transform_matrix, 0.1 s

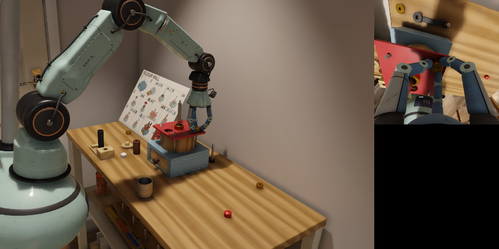R 531 17 168, 0 0 -100, -27 -96 0, 22, tips 0 -18 146, 18 5 146, -15 13 146. Base. Camera -203 -941 641, 54 76 -36, 82 -57 5
matrix: 0.963 -0.271 -0.003 0.531 -0.271 -0.963 0.000 0.017 -0.003 0.001 -1.000 0.168; gripper: 0.022; thumb: 0.000 -0.018 0.146; index: 0.018 0.005 0.146; middle: -0.015 0.013 0.146
base: 0.000 0.000 0.000

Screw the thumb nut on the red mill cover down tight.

matrix: 0.962 -0.274 -0.002 0.531 -0.274 -0.962 0.000 0.016 -0.002 0.001 -1.000 0.168; gripper: 0.028; thumb: 0.000 -0.021 0.146; index: 0.021 0.006 0.146; middle: -0.017 0.015 0.146
